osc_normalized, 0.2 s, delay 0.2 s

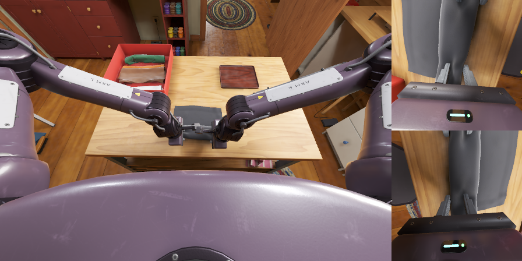R 368 -77 22, 31 14 -94, 95 0 32, 32. L 382 64 21, 32 -14 -94, -95 -1 -32, 32. Base. Head 0 63. Camera 97 0 604, 46 0 -89, 0 -100 0

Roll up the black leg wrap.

[-0.011, -0.004, -0.004, 0.000, 0.000, 0.000, 0.56, -0.010, -0.004, -0.007, -0.001, -0.005, 0.000, 0.54, 0.000, 0.000, 0.000, 0.000, 0.000]
